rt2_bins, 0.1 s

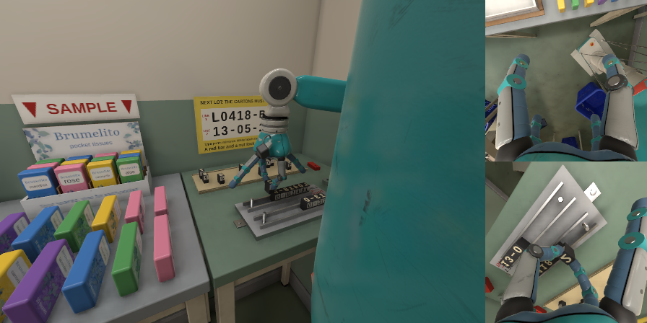R 264 -456 72, 0 1 -100, 81 -58 0, 16, tips 0 -15 122, 98 0 106, 0 15 121, -98 0 106. L 378 179 345, 0 0 -100, 0 -100 0, 126, tips 0 73 123, 73 0 123, 0 -73 123, -73 0 123. Base. Head -60 22. Camera 123 -80 285, 47 -80 -37, -86 -50 0

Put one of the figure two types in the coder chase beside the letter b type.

0 129 128 124 128 128 128 253 128 128 128 128 128 128 128 128 128 128 128 128 128 128 128 128 128 128 0 128 128 128 128 128 128 128 128 128 128 128 128 128 128 128 128 128
